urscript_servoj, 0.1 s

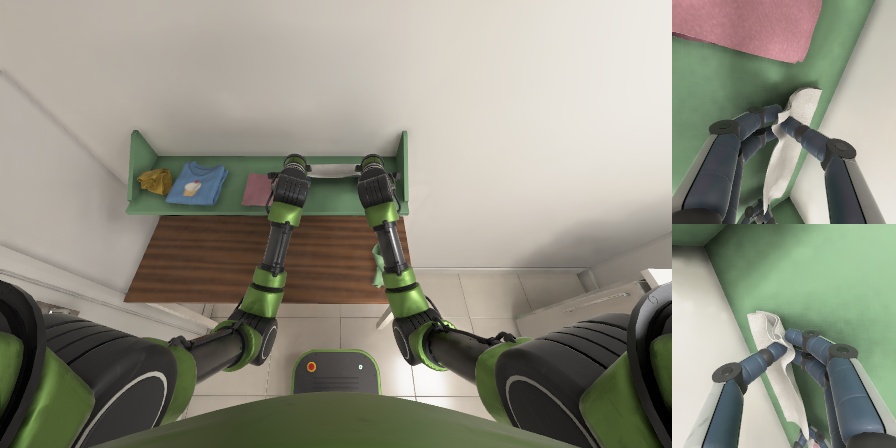R joints -17 10 108 -26 -48 -150, 674 -94 1209, 57 4 -82, -82 12 -56, 0, tips 0 -5 144, 12 9 146, -12 8 147. L joints -15 10 109 -23 -47 -153, 674 107 1208, 57 -6 -82, 82 11 56, 0, tips 0 5 143, 12 -10 147, -12 -9 146. Torso joints 842. Base. Camera 103 0 1833, 52 0 -85, 0 -100 0
servoj([-0.2986, 0.1822, 1.8867, -0.4535, -0.8316, -2.6228]) # right
rq_move(255) # right
set_thumb([0.000, -0.005, 0.144]) # right
set_index([0.012, 0.009, 0.146]) # right
set_middle([-0.012, 0.008, 0.147]) # right
servoj([-0.2631, 0.1743, 1.8973, -0.3927, -0.8216, -2.6718]) # left
rq_move(255) # left
set_thumb([0.000, 0.005, 0.143]) # left
set_index([0.012, -0.010, 0.147]) # left
set_middle([-0.012, -0.009, 0.146]) # left
set_torso([0.842])
set_base([0.000, 0.000, 0.0000])

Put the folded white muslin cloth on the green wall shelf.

servoj([-0.2963, 0.1838, 1.8869, -0.4501, -0.8324, -2.6261]) # right
rq_move(185) # right
set_thumb([0.000, -0.027, 0.145]) # right
set_index([0.012, 0.027, 0.146]) # right
set_middle([-0.012, 0.027, 0.146]) # right
servoj([-0.2605, 0.1744, 1.8992, -0.3894, -0.8222, -2.6749]) # left
rq_move(185) # left
set_thumb([0.000, 0.027, 0.145]) # left
set_index([0.012, -0.026, 0.147]) # left
set_middle([-0.012, -0.027, 0.147]) # left
set_base([0.000, 0.000, -0.0001])
